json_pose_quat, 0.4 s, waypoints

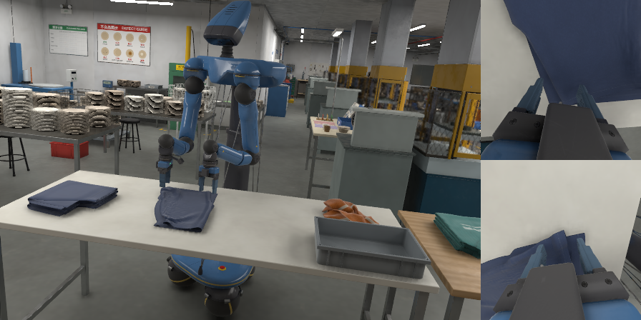R 436 32 46, 0 -1 -100, -79 -61 0, 62. L 307 229 42, 5 6 -100, 30 -95 -4, 68. Base. Camera 1501 1622 687, -69 -68 -25, -71 70 8
{"right": {"position": [0.436, 0.032, 0.046], "rotation": [0.003, 0.897, -0.441, 0.001], "gripper": 0.062}, "left": {"position": [0.307, 0.229, 0.042], "rotation": [0.024, -0.988, -0.152, -0.028], "gripper": 0.068}, "base": [0.000, 0.000, 0.000]}

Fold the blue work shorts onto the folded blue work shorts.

{"right": {"position": [0.469, 0.088, 0.051], "rotation": [0.002, 0.897, -0.442, 0.001], "gripper": 0.080}, "left": {"position": [0.341, 0.268, 0.046], "rotation": [0.044, -0.996, 0.067, -0.048], "gripper": 0.080}}
